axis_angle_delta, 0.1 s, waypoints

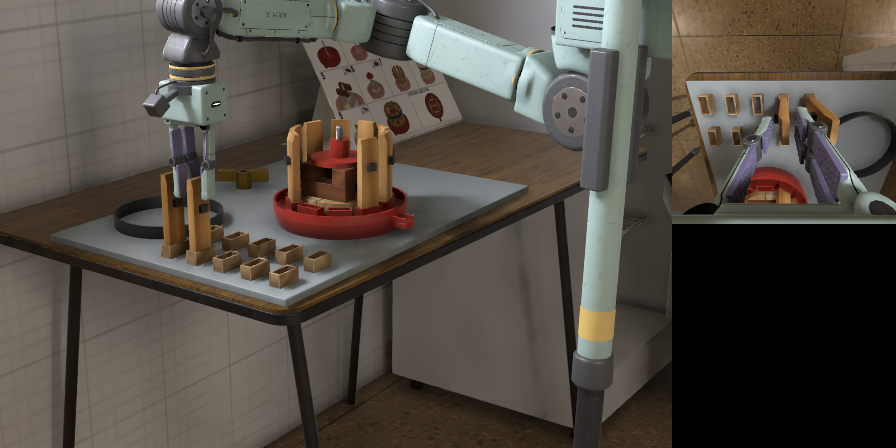R 605 406 128, 0 0 -100, 98 19 0, 28. Camera -679 1269 554, 72 -63 -30, -66 -75 -1

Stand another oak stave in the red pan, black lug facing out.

position: 0.0 -0.1 -0.3; rotation: 0.40 -0.17 -0.90 0.4; gripper: 0.0
